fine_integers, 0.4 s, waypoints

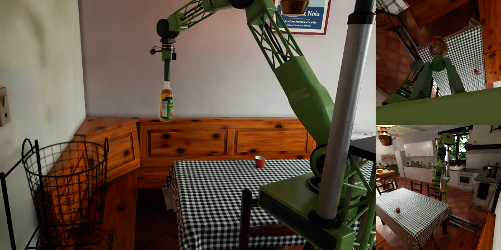R 874 261 1395, 1 1 -100, 86 -51 1, 30. Base. Camera -512 914 1594, 84 -47 -28, -48 -87 3
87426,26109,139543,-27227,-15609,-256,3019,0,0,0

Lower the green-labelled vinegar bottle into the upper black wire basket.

87028,27506,140644,-27016,-15952,-265,2052,-6,-4,-4
